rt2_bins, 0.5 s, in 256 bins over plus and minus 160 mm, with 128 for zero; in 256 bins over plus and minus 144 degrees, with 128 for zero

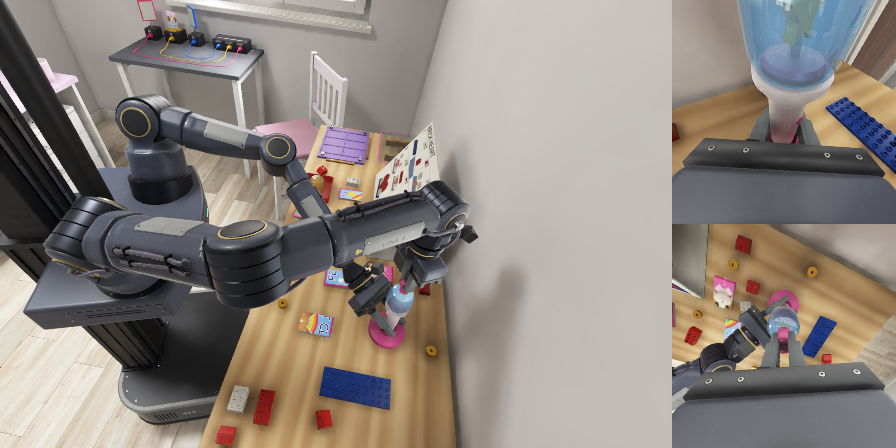R 631 -286 224, 0 0 -100, 14 -99 0, 11. L 639 -298 51, 53 -74 -41, -81 -58 0, 33. Base. Camera 368 -629 794, 18 67 -72, 98 -17 8

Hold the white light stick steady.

0 128 128 128 128 128 103 255 128 128 128 128 128 128 255 128 128 128
